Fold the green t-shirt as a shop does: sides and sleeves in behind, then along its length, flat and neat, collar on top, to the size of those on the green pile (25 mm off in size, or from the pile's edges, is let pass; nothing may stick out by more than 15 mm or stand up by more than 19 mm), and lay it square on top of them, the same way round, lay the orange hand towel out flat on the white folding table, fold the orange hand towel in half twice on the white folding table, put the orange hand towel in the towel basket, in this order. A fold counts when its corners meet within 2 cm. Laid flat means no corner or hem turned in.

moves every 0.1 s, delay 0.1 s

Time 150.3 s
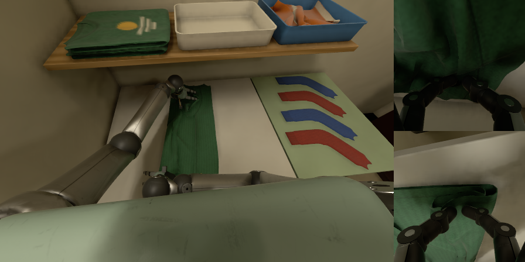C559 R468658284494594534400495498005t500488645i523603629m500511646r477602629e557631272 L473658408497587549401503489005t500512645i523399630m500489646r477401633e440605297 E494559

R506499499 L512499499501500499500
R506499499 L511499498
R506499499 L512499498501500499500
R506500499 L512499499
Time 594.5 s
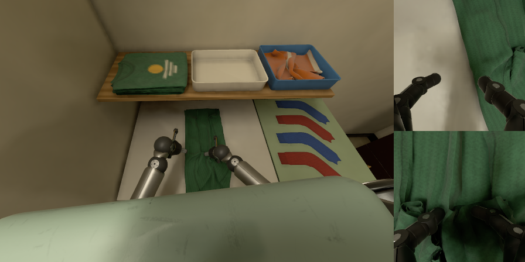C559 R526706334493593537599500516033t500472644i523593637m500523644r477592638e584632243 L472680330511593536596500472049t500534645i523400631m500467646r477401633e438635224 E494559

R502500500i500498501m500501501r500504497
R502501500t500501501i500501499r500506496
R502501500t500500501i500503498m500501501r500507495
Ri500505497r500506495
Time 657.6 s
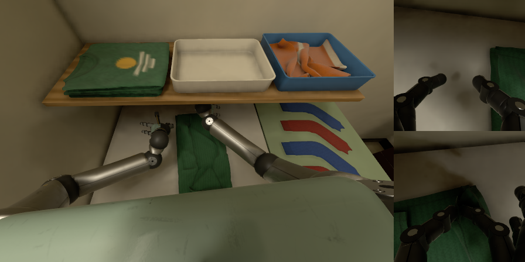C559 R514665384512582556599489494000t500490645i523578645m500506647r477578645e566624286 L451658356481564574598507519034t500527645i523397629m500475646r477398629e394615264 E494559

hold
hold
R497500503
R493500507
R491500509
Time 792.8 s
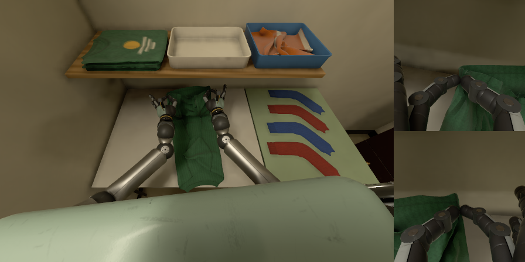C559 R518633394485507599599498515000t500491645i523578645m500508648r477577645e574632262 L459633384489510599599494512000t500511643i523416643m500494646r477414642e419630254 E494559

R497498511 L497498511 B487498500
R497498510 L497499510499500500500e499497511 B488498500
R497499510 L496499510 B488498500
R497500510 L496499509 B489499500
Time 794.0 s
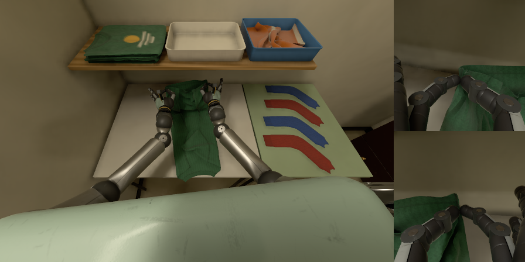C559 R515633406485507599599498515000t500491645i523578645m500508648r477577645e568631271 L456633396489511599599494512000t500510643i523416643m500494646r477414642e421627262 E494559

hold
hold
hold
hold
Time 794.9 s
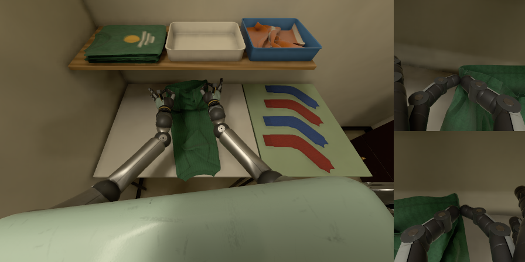C559 R515634406485507599599498515000t500491645i523578645m500508648r477577645e567631272 L456635396489510599599494512000t500510643i523416643m500494646r477414642e421627262 E494559

Re497486500 Le504486500
Re496483501 Le505484500
Re495481501 Le505482500
Re495480501 Le506481500
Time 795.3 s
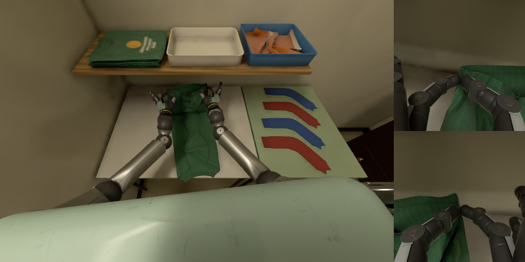C559 R515640406485507599599498515000t500491645i523578645m500508648r477577645e567632271 L456641396489510599599494512000t500511643i523416643m500494646r477414642e422629262 E494559

Re495480501 Le506481500
R500499499e494480502 Le506481501
Re494482502 L500499498e506483501
Re495484502 Le506485501
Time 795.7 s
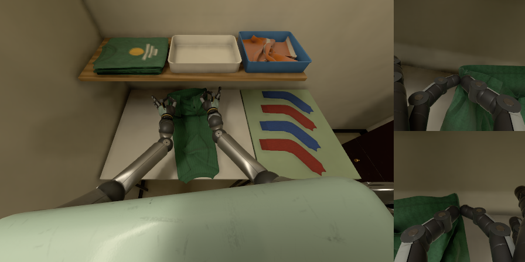C559 R515650406485507599599498515000t500491645i523578645m500508648r477577645e564631271 L456650396489510599599494512000t500511643i523416643m500494646r477414642e425629261 E494559

R500498499e496486503 Le505487502
Re497489503 Le504490502
R500498499 L500498499
hold
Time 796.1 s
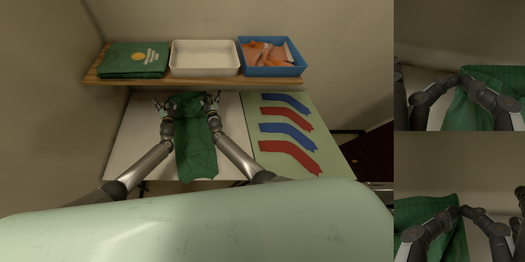C559 R515654406485507599599498515000t500491645i523578645m500508648r477577645e563631272 L455654396489510599599494512000t500510643i523416643m500494646r477414642e426629261 E494559

hold
hold
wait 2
R502493493501500500500 L502493494501500500500
R504487488 L503488490
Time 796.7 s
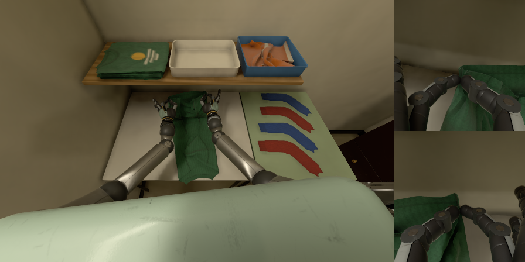C559 R515653406485507599599498515000t500491645i523578645m500508648r477577645e563631271 L456654396489510599599494512000t500511643i523416643m500494646r477414642e426629261 E494559

R504485485502499501500 L503486487502501500500
R504485485 L503485486503501501500
R504486485502499501500 L503486486
R504485485503500501500 L503486486502500500500
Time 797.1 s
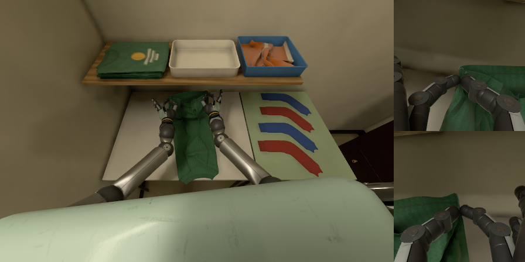C559 R517647400484505599599499516000t500491645i523578645m500508648r477577645e568632267 L457648391490508599599494511000t500511643i523416643m500494646r477414642e424630258 E494559

R505485484503500501500 L503485485502500500500
R504485483502499501500 L503485484502500501500e493499492
R504485482502499501500 L503485483502500501500
R504484481 L503484482502501501500
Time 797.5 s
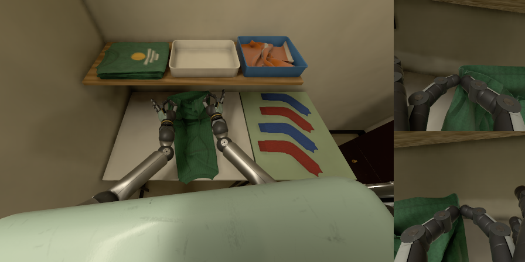C559 R518641393483501599599500517000t500491645i523578645m500508648r477577645e572633261 L458643384490505599599495511000t500511643i523416643m500494646r477414642e421631253 E494559

R504483480 L503483480
R503482479501500500500 L503481479499500501500
R503484478e511499487 L503484478498500501500
R503488477e512498487 L504488477498500501500
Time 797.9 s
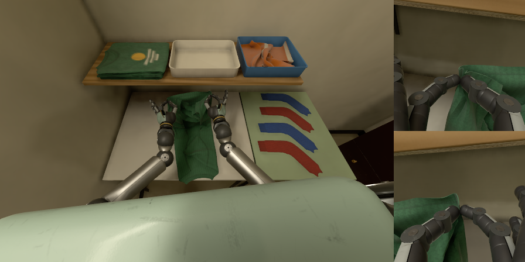C559 R520634385483500599599500517000t500491645i523578645m500508648r477577645e577633254 L460636376490506599599496510000t500511643i523416643m500494646r477414642e418631248 E494559

R504496475500500500500 L504496475498500501500
R504502474499499500500 L504502474499501501500
R504507473 L504507473499501501500e493500484
R504509474499499500500 L504508473499501501500
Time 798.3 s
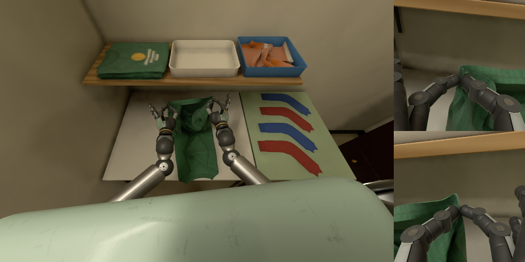C559 R522634373482501598598500518000t500491645i523578645m500508648r477577645e583632244 L461636364491509599600498509000t500511643i523416643m500494646r477414642e415631240 E494559

R503511475499499500500 L503510475
R503512476 L503512476499500500500
R504513477 L504513477499500500500
R504513477499500500500 L504514477499501500500
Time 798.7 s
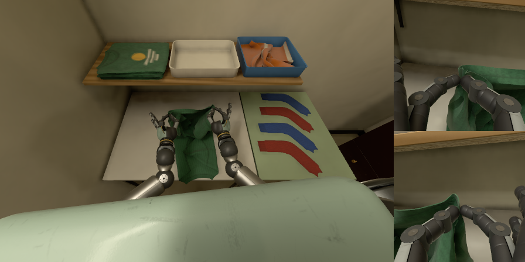C559 R523639364481502598598500519000t500491645i523578645m500508648r477577645e585631238 L463640355492510599600498508000t500511643i523416643m500494646r477414642e414632234 E494559

R503515478 L503514478499501500500
R503515479 L503515478498500500500e498499488
R503516480500499499500 L503516480
R503517481499499499500 L502517481499500501500
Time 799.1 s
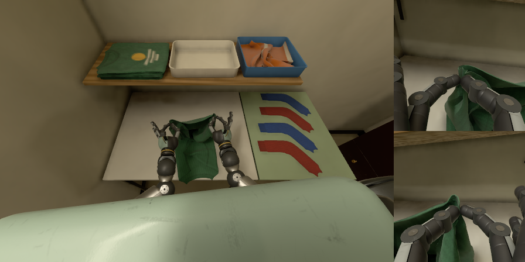C559 R525647354480504598598500520000t500491645i523578645m500508648r477577645e588629229 L464648345493513599600499508000t500511643i523416643m500494646r477414642e413631227 E494559

R503517482e504497491 L503517482499500500500
R502517483e503497492 L503517483499500500500
R502518484499500500500 L502517484499500500500
R502518485 L501518485499500500500
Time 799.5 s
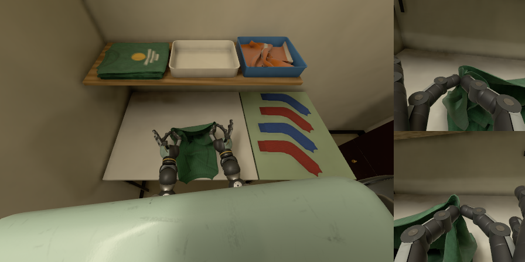C559 R526655347480505598598500520000t500491645i523578645m500508648r477577645e589627225 L465656338493514599600499507000t500511643i523416643m500494646r477414642e414631222 E494559

R501517486 L502518485499501500500
R502518486 L502517486499501500500
R502518487499500500500 L502518487498500500500
R501518488 L502518488
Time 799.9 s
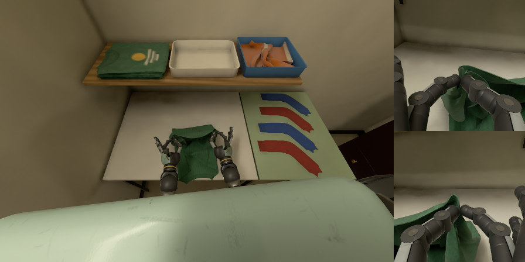C559 R527662342480506598598500520000t500491645i523578645m500508648r477577645e589627222 L466663333494516599600499507000t500511643i523416643m500494646r477414642e415631219 E494559

R501519489 L502519489499500501500
R501518490499499500500 L501518490e502501499
R501510494 L501510494
L500503498
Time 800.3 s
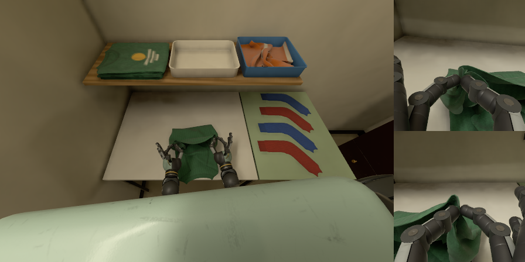C559 R527670338479507598598500521000t500491645i523578645m500508648r477577645e587627220 L467671329493517598600500507000t500511643i523416643m500494646r477414642e416631217 E494559

L500500499
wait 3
R500500499
hold
hold
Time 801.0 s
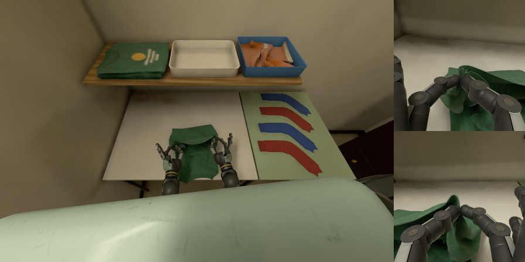C559 R527670338479507598598500521000t500491645i523578645m500508648r477577645e587627220 L467671329493517598600500507000t500511643i523416643m500494646r477414642e417631217 E494559

hold
hold
R499489504 L499489505
R498480509501501500500 L497480510501500499500
R498477512 L496477512
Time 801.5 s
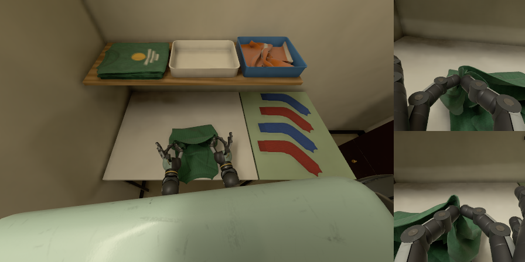C559 R527666340480507598598500520000t500491645i523578645m500508648r477577645e588627221 L466667331493517598600500507000t500511643i523416643m500494646r477414642e415631218 E494559

R497477513501500500500e505501508 L496477513501500500500
R498477514501500500500e505501510 L496477514502500500500
R498477515e502501510 L497477515
R498477516501500500500e500502510 L497477516502500500500
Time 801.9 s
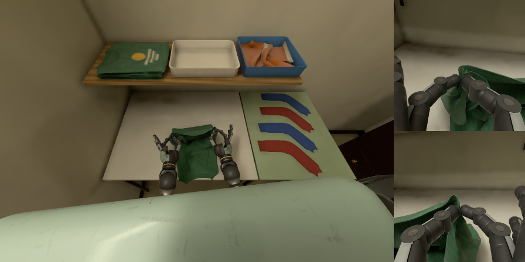C559 R526656346480506598598500520000t500491645i523578645m500508648r477577645e589627224 L465657337493515599600499507000t500511643i523416643m500494646r477414642e413631221 E494559

R497477517e499503511 L496477517
R497477519502501500500e498504513 L495478518502499500500
R497478520 L495478520
R497478521 L495479522502500499500
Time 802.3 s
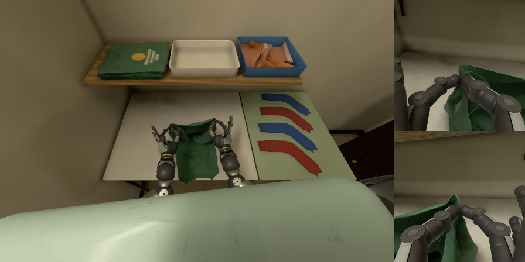C559 R525648354481504598598500519000t500491645i523578645m500508648r477577645e589628228 L463649344493513599600499508000t500511643i523416643m500494646r477414642e412631225 E494559

R497479523501500501500 L495479523502500499500
R496480524 L495481524502500500500e498500520
R496481525501501500500 L495481525502499500500e499499522
R496482526502501500500 L494483526502499500500
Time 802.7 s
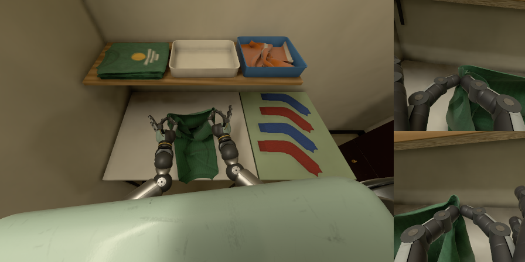C559 R523639364481503598598500519000t500491645i523578645m500508648r477577645e586630236 L461640355492510599600498508000t500511643i523416643m500494646r477414642e412631232 E494559

R496483527 L495484527
R496485529501501500500 L495486529502499499500
R495488530501501500500 L495488530502499498500
R496497528501501500500 L496497529502499499500
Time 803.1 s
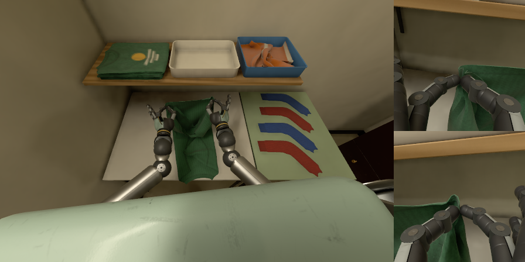C559 R521632379483500599599500517000t500491645i523578645m500508648r477577645e580633248 L458634369491507599600496509000t500511643i523416643m500494646r477414642e414631243 E494559

R496505527e490501525 L495505527502499499500
R496513525 L496514524502500499500
R497518523 L496519523502500499500e506498518
R497519521 L496520521501500499500
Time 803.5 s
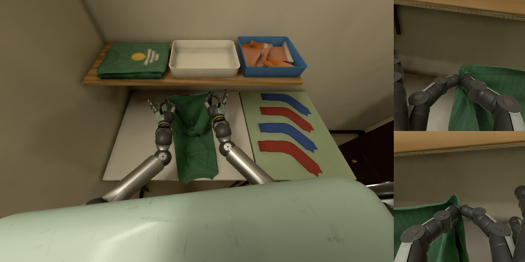C559 R520636389484500599599500516000t500491645i523578645m500508648r477577645e576633255 L457638379490505599599495510000t500510643i523416643m500494646r477414642e416631248 E494559

R497517520499500500500 L497518520500500499500
R497517518498500499500 L497517518499500499500
R497516517498501499500 L498516517498499499500
R498516516498501499500 L497516516498499499500
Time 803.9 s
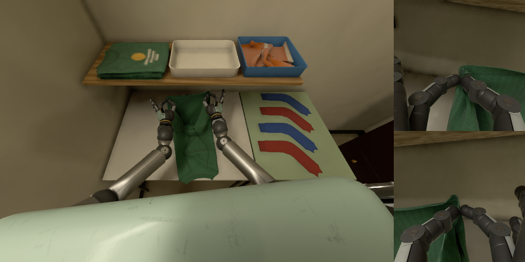C559 R518645399484502599599499516000t500491645i523578645m500508648r477577645e570632264 L455647390490506599599493511000t500510643i523416643m500494646r477414642e422630256 E494559

R497516515498501499500 L497516515498500499500
R497516515 L497517514498500499500
R497515513498500499500 L499516512498500499500
R499509507 L499509507
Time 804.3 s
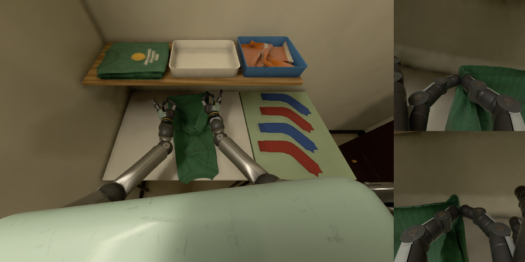C559 R517652405485504599599498515000t500491645i523578645m500508648r477577645e565632269 L455654395490508599599492511000t500510643i523416643m500494646r477414642e425629260 E494559

hold
R500499498
hold
hold
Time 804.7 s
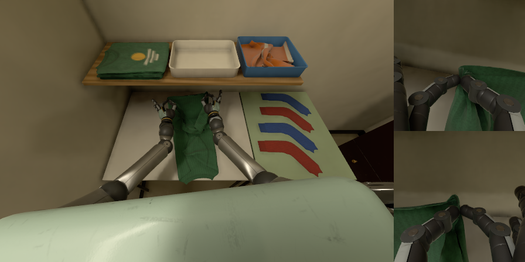C559 R517654406485505599599498515000t500491645i523578645m500508648r477577645e564631271 L454656397490509599599492511000t500510643i523416643m500494646r477414642e426629261 E494559

hold
L500499500
L500499500
hold
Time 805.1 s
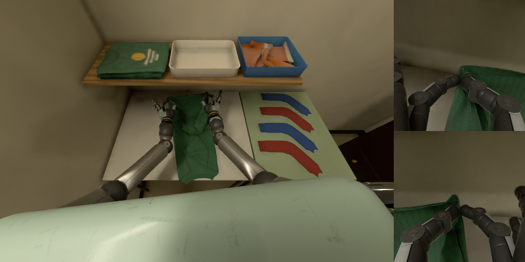C559 R517654406485505599599498515000t500491645i523578645m500508648r477577645e564631271 L454656397490509599599492511000t500510643i523416643m500494646r477414642e426629261 E494559

L500499499
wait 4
R500498499 L500498499
Re502503503 Le498502503
Re503507503 Le496506503
Re503512502 Le495511502
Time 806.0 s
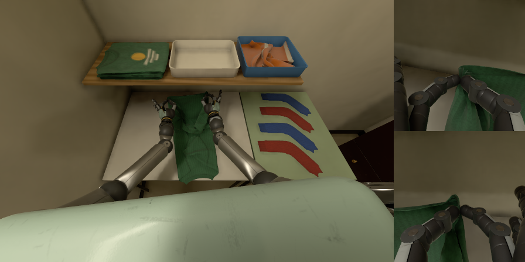C559 R517653406485505599599498515000t500491645i523578645m500508648r477577645e565632271 L454655397490509599599492511000t500510643i523416643m500494646r477414642e425629262 E494559

Re503515501 L500498499e495514501
R501498499e504517501 Le495516501
Re504518501 Le495517502
Re504519502 Le495518502
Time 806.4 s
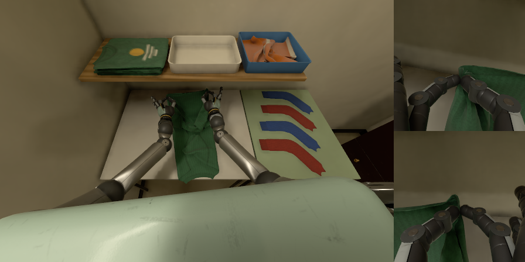C559 R517646406485505599599498515000t500491645i523578645m500508648r477577645e567632270 L454648397490509599599492511000t500510643i523416643m500494646r477414642e423629262 E494559

Re503519502 Le496518502
Re503518503 Le496518503
R500499499e502516503 Le497516503
Re501514503 L500499499e498514503
